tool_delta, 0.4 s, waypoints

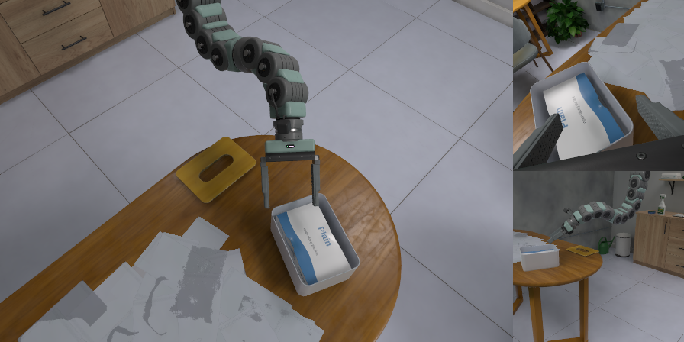R 80 748 394, 4 59 -80, -100 1 -5, 103. Camera 896, 0 84 54, 100 0 0

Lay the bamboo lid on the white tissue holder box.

R413569434457502530500
